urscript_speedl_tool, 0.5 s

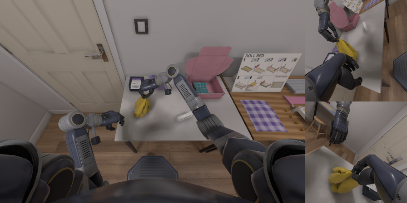R -45 526 391, -19 98 0, -98 -19 1, 0, tips 15 42 124, 24 55 126, 6 53 125, -10 42 58, -21 41 52. L -199 574 216, 0 100 0, -77 0 -64, 30, tips 15 -24 124, 21 -69 125, 4 -70 125, -13 -69 121, -28 -72 110. Base. Head 0 56. Camera 1486, 0 83 56, 100 0 0

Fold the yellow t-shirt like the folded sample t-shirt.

speedl(in_tool([0.000, -0.074, 0.025, -0.12, 0.00, -0.02]), a=5) # right
rq_move(255) # right
set_thumb([0.000, 0.000, 0.000]) # right
set_index([0.000, 0.000, 0.000]) # right
set_middle([0.000, 0.000, 0.000]) # right
set_ring([0.000, 0.000, 0.003]) # right
set_little([0.000, 0.000, 0.000]) # right
speedl(in_tool([0.000, 0.000, 0.000, 0.00, 0.00, 0.00]), a=5) # left
rq_move(174) # left
set_thumb([0.000, 0.000, 0.000]) # left
set_index([0.000, 0.000, 0.000]) # left
set_middle([0.000, 0.000, 0.000]) # left
set_ring([0.000, 0.000, 0.000]) # left
set_little([0.000, 0.000, 0.000]) # left
set_base([0.000, 0.000, 0.000])
set_head([0.00, 0.00])
